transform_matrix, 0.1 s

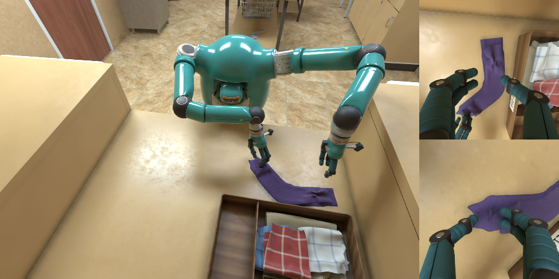R 402 178 37, 18 19 -97, 68 69 26, 38, tips 0 -28 146, 12 26 147, -12 27 147. L 491 418 162, 13 7 -99, 99 -1 13, 39, tips 0 29 146, 12 -28 147, -12 -28 147. Base. Camera 1010 120 878, -62 -17 -77, -22 98 -5
right matrix: -0.714 0.678 0.175 0.402 0.700 0.689 0.187 0.178 0.006 0.256 -0.967 0.037; gripper: 0.038; thumb: 0.000 -0.028 0.146; index: 0.012 0.026 0.147; middle: -0.012 0.027 0.147
left matrix: -0.004 0.992 0.125 0.491 0.998 -0.005 0.070 0.418 0.070 0.125 -0.990 0.162; gripper: 0.039; thumb: 0.000 0.029 0.146; index: 0.012 -0.028 0.147; middle: -0.012 -0.028 0.147
base: 0.000 0.000 0.000

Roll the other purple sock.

right matrix: -0.713 0.680 0.168 0.406 0.701 0.693 0.170 0.183 -0.001 0.238 -0.971 0.030; index: 0.012 0.027 0.146; middle: -0.012 0.026 0.147
left matrix: -0.004 0.992 0.125 0.491 0.998 -0.005 0.070 0.419 0.070 0.125 -0.990 0.162; gripper: 0.040; thumb: 0.000 0.028 0.146; middle: -0.012 -0.027 0.147
